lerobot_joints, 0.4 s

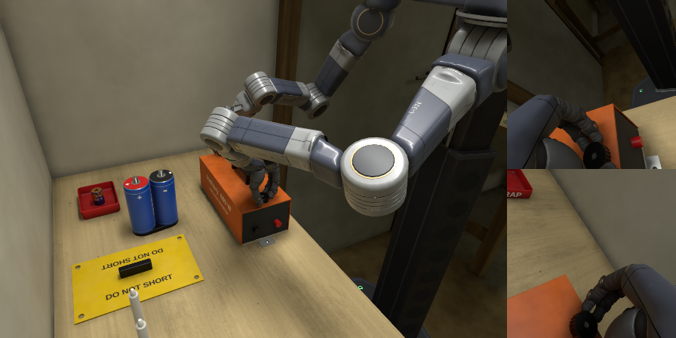R joints 34 31 -67 97 -8 -99 73, 497 -189 125, 0 -1 -100, 74 -68 1, 21, tips 3 30 122, 23 68 125, 6 64 124, -10 43 56, -22 42 51. L joints 24 62 -82 68 98 -92 -100, 422 58 124, -1 0 -100, 79 61 -1, 24, tips 25 -27 124, 25 -66 125, 5 -66 125, -10 -43 56, -22 -42 51. Torso joints 687. Base. Camera 566 731 611, -15 -84 -51, -99 16 3
{"right_j1.pos": 34.1, "right_j2.pos": 30.7, "right_j3.pos": -67.3, "right_j4.pos": 97.0, "right_j5.pos": -8.1, "right_j6.pos": -99.3, "right_j7.pos": 73.3, "right_grip.pos": 22, "right_thumb_x.pos": 3.1, "right_thumb_y.pos": 29.8, "right_thumb_z.pos": 122.3, "right_index_x.pos": 23.0, "right_index_y.pos": 68.0, "right_index_z.pos": 124.9, "right_middle_x.pos": 5.8, "right_middle_y.pos": 63.7, "right_middle_z.pos": 123.8, "right_ring_x.pos": -10.1, "right_ring_y.pos": 42.7, "right_ring_z.pos": 55.7, "right_little_x.pos": -21.8, "right_little_y.pos": 41.5, "right_little_z.pos": 50.8, "left_j1.pos": 24.0, "left_j2.pos": 61.6, "left_j3.pos": -82.3, "left_j4.pos": 67.9, "left_j5.pos": 97.7, "left_j6.pos": -92.4, "left_j7.pos": -99.9, "left_grip.pos": 25, "left_thumb_x.pos": 25.1, "left_thumb_y.pos": -27.1, "left_thumb_z.pos": 123.6, "left_index_x.pos": 24.6, "left_index_y.pos": -66.5, "left_index_z.pos": 125.4, "left_middle_x.pos": 4.9, "left_middle_y.pos": -66.4, "left_middle_z.pos": 125.2, "left_ring_x.pos": -9.8, "left_ring_y.pos": -43.3, "left_ring_z.pos": 55.7, "left_little_x.pos": -22.1, "left_little_y.pos": -41.7, "left_little_z.pos": 50.9, "t1.pos": 687.3, "forward.pos": 0.0, "left.pos": 0.0, "turn_left.pos": 0.0}

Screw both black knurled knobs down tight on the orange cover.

{"right_j1.pos": 33.5, "right_j2.pos": 30.9, "right_j3.pos": -67.2, "right_j4.pos": 96.8, "right_j5.pos": -8.0, "right_j6.pos": -99.5, "right_j7.pos": 73.3, "right_grip.pos": 52, "right_thumb_x.pos": 13.7, "right_thumb_y.pos": 12.0, "right_thumb_z.pos": 124.5, "right_index_x.pos": 23.0, "right_index_y.pos": 80.1, "right_index_z.pos": 125.9, "right_middle_x.pos": 6.7, "right_middle_y.pos": 80.9, "right_middle_z.pos": 125.0, "right_ring_x.pos": -10.1, "right_ring_y.pos": 40.7, "right_ring_z.pos": 61.7, "right_little_x.pos": -20.8, "right_little_y.pos": 39.5, "right_little_z.pos": 55.8, "left_j1.pos": 23.9, "left_j2.pos": 61.6, "left_j3.pos": -82.2, "left_j4.pos": 68.0, "left_j5.pos": 97.6, "left_j6.pos": -92.6, "left_j7.pos": -99.8, "left_grip.pos": 52, "left_thumb_x.pos": 18.1, "left_thumb_y.pos": -14.2, "left_thumb_z.pos": 125.0, "left_index_x.pos": 23.6, "left_index_y.pos": -81.2, "left_index_z.pos": 125.6, "left_middle_x.pos": 6.3, "left_middle_y.pos": -81.8, "left_middle_z.pos": 125.2, "left_ring_x.pos": -9.8, "left_ring_y.pos": -41.3, "left_ring_z.pos": 61.7, "left_little_x.pos": -21.1, "left_little_y.pos": -39.7, "left_little_z.pos": 55.9, "t1.pos": 687.2, "forward.pos": 0.2, "left.pos": 0.1, "turn_left.pos": 0.0}
